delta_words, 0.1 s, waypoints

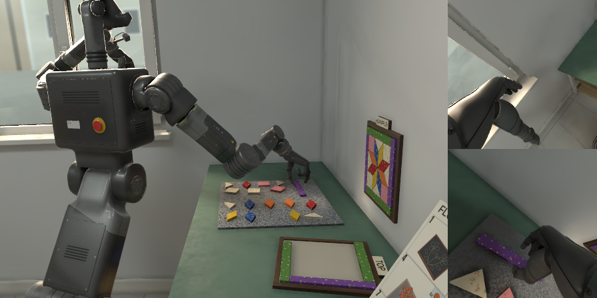R 289 483 1418, 1 100 0, 100 -1 -2, 25, tips 15 19 124, 15 75 125, 6 43 74, -10 40 66, -21 39 59. L -429 49 1611, 0 100 0, -39 0 -92, 96, tips 15 12 123, 21 -106 124, 4 -106 125, -13 -107 122, -28 -104 102. Base. Camera 527, -1 23 97, 100 4 0

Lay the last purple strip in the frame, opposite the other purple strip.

R down 7 tipaway 0 close 7t500505500i500495500m500500500r501500499l500500500 L near 1 tipaway 0 B500500501
